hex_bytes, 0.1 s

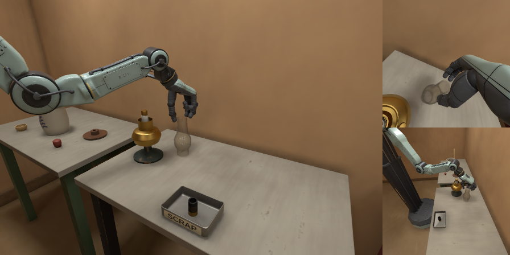R -42 285 822, 0 100 0, 74 0 68, 55, tips 19 20 149, 31 94 150, 8 94 150, -13 49 80. Camera 463, 0 38 92, 100 1 0

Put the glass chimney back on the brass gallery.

80080188E8008008009C18008008008007ED800800800800800800800
